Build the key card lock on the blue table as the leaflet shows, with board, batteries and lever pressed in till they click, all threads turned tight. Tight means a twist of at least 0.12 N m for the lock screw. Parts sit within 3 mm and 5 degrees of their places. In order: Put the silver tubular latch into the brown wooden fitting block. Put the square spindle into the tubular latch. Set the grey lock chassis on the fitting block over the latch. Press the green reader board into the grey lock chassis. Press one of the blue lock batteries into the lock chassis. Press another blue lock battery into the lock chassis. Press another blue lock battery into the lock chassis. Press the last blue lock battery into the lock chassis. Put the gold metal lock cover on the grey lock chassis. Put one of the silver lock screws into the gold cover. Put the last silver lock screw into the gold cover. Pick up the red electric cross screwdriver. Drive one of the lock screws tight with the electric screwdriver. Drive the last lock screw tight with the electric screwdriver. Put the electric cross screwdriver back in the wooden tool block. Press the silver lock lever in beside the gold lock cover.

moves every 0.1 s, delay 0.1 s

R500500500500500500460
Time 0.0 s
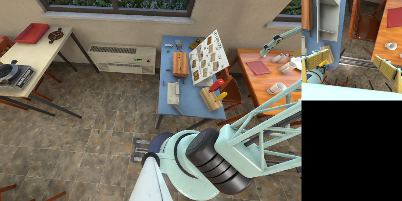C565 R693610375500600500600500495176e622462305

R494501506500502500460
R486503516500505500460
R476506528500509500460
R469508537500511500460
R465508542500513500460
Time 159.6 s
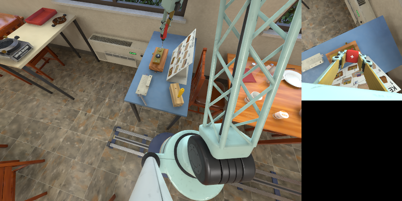C565 R534629467485597517573499568041e552480354

R513498445498486499500
R513500446497485499500
R513500445496485500500
R513499446497486500500
R513499446497486500500
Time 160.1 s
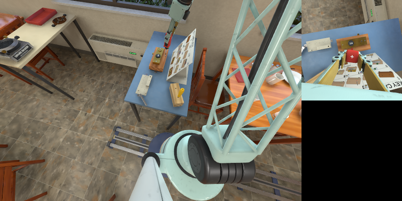C565 R541628436481597513552499586041e559466336

R512499445497486499500
R513499446497485499500
R513499446498485499500
R513499445498486500500
R513500445497486500500
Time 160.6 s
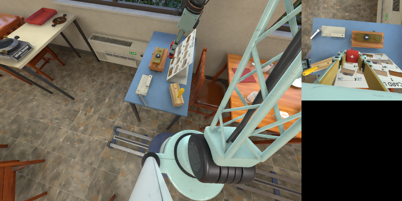C565 R548628411480598508531498595041e562458324

R513499446497486499500
R513499446497485499500
R512499446498485499500
R513501447498486500500
R512505450497487500500
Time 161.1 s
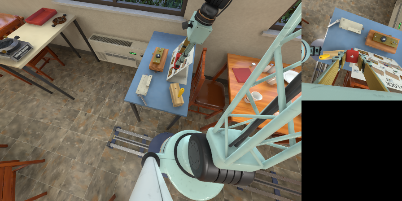C565 R555628383479598503506498600041e566451310

R511508456497488499500
R507511470497492499500
R503512484498496499500
R502510494498498499500
R501506497
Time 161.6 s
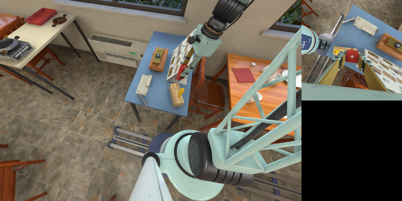C565 R559632364479598499490499599041e568449305

R501501499500499500500
R500500500
hold
hold
hold
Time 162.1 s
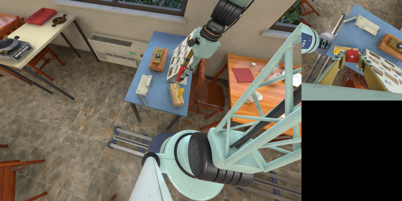C565 R559634363479598498488500599041e569449306

R500504500
R500509500
R500512501
R500512500
R500513500
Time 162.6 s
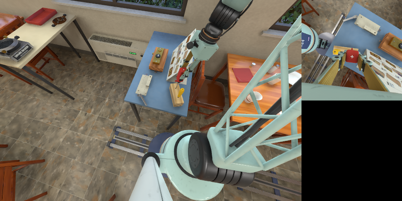C565 R559639364479598497488500599041e569452311

R500515500
R500519500
R500524499
R500524500
R501520500
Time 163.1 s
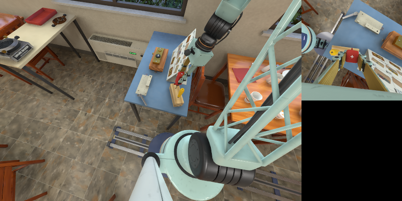C565 R559649363479598497488500599041e570456320

R500513500
R500507499500500500500
R500503499
hold
hold
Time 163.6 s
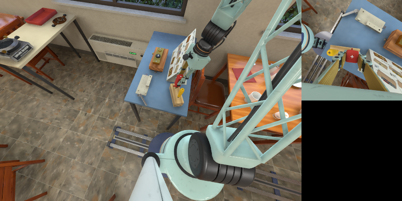C565 R559655363479598498488500599041e571460327

R500499500
hold
hold
R500500500500500500517
hold
hold
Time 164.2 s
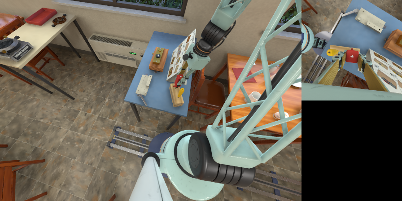C565 R559655364479598497488500599047e572460327

hold
hold
hold
R500495500
R500485500
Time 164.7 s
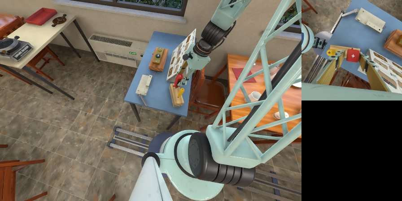C565 R559655363479598497488500599059e572460327

R500476499
R500472499
R500473501
R500473501
R494479500499502500500
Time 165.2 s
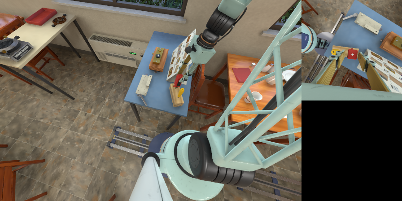C565 R559642364479598498488500599059e570454316

R484489498498507500500
R471504497498512499500
R459517496498517499500
R452524495498520499500
R450526495498521500500
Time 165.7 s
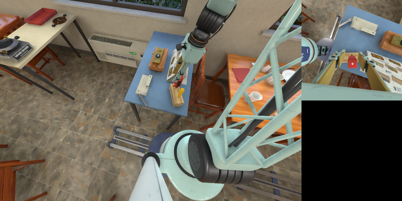C565 R546642362481598499508503600059e562452312

R451526494498521501500
R451526494497521501500
R451526495497521501500
R450526495498521502500
R452524495498520502500
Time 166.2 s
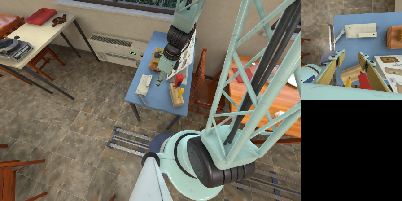C565 R520656359484599501545507589059e544459324

R455522496498519502500
R457520497498517502500
R461519497498516503500
R463518498498516503500
R466519499498515503500
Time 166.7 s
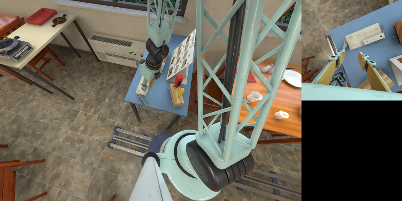C565 R498669356484599503571510569059e522468332

R470520498498512502500
R473520499499510502500
R479519499499508502500
R487517500500506502500
R494513501
